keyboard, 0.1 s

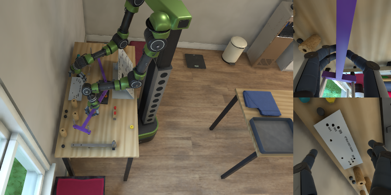R -358 1533 1228, 2 100 0, 95 -2 -32, 122, tips 0 -70 145, 12 69 147, -12 69 146. L -198 1541 896, -17 97 -19, 93 9 -35, 15, tips 0 15 144, 12 -17 146, -12 -17 146. Base. Camera 2446, 12 81 58, 99 -15 0

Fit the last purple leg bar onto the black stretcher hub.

R> a2 f9 s6 q4 x1 L> f1 x15
